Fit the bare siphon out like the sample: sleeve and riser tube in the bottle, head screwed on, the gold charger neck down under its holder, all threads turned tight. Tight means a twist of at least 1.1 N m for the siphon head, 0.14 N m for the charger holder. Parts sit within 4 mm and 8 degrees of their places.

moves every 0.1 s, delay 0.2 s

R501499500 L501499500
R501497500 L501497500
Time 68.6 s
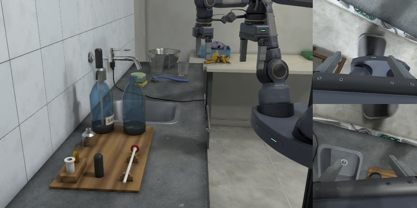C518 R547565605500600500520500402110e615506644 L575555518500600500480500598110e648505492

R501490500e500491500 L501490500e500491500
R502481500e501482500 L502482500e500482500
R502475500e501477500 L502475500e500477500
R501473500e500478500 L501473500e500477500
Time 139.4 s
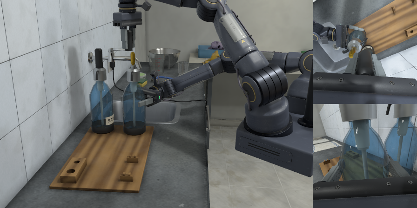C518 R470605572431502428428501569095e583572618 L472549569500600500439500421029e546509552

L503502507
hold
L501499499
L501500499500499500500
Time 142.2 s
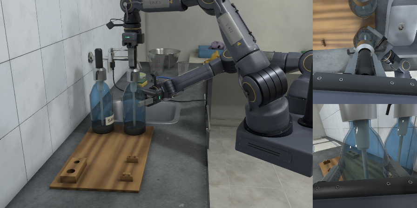C518 R470605572431503428428501569095e583572618 L474568576500600500535500594029e546504544

L501500499500563500500
L501500499500561500500
L501500499500563500500
L501500499500563500500e493500492
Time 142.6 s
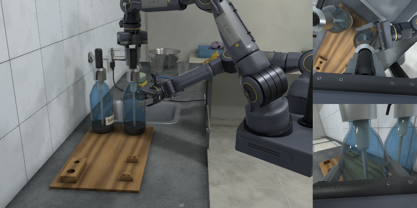C518 R470605572431503428428501569095e583572618 L474568576500600500598500521029e543502538

L501500500500563500500
L501500500499561500500
L501500499500562500500
L501500499500563500500
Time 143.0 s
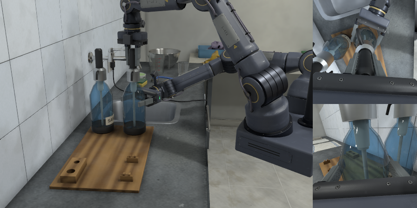C518 R470605572431502428428501569095e583572618 L474568576500600500577500436029e540502534

L501500499500562501500
L501500499500557501500e495500494
L501500499500538500500
hold
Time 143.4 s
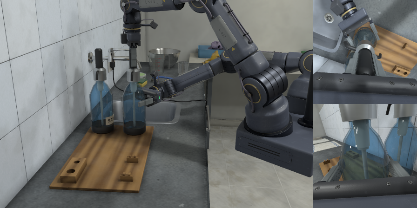C518 R470605572431503428428500569095e583572618 L474568576500600500500500400029e538501529

hold
L501500499500500500500
hold
L501500500500500500513
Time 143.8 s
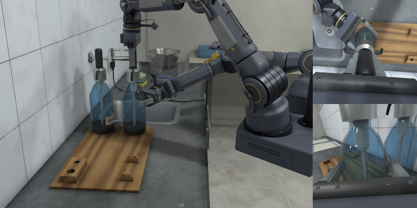C518 R470605572431503428428501569095e583572618 L474568576500600500487500401029e537502529

hold
hold
hold
hold
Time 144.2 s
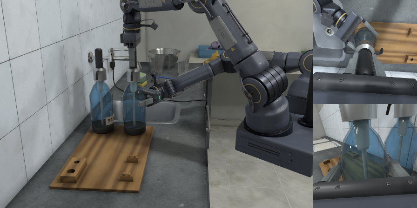C518 R470605572431502428428501569095e583572618 L474568576500600500487500401029e537502529

hold
L502499500500496500500
L502499500500475500500
L501499500500453500500
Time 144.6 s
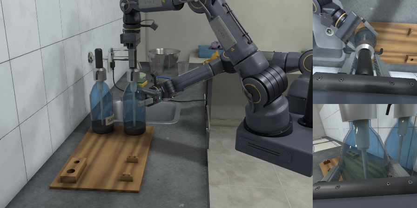C518 R470605572431502428428501569095e583572618 L474568576500600500489500401042e537502529

L501499500500440500500
L501499500500439500500
L501500500500439500500e507501514
L501500500500438500500
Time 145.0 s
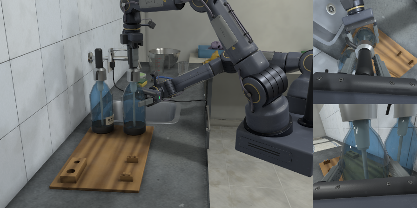C518 R470605572431502428428501569095e583572618 L474568576500600500561500421042e539501532

L501499500499439500500
L501499499499438500500
L501500499500439500500
L502500500500439500500e506504514
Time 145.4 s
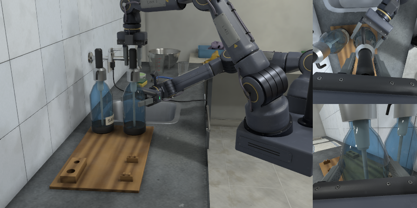C518 R470605572431502428428501569095e583572618 L474568576500600499599500487042e542502536

L501499500500437500500
L501499500500438500500
L501499499500438500500
L502500499500439500500e505506514
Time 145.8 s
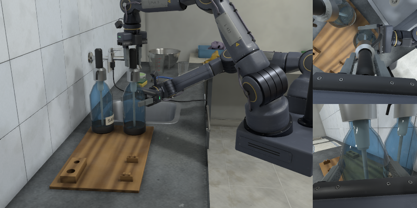C518 R470605572431502428428501569095e583572618 L474568576500600500564500577042e545503542

L501500500500438500500
L501499500500439500500
L501499499500439500500
L501499500500438500500e505508515
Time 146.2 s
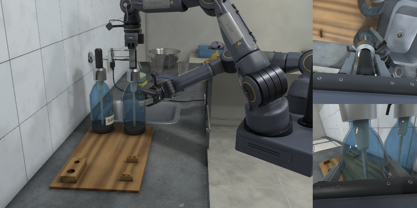C518 R470605572431502428428501569095e583572618 L474568576501600500482500598042e547505547

L502500500500438500500
L501499500500442500479
L501499499500463500500
hold
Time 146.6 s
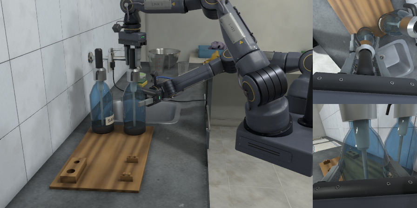C518 R470605572431502428428501569095e583572618 L475568576501600500413500549042e549508553

L501500500500498500500
hold
hold
L501500500500504500500
L501500500500525500500
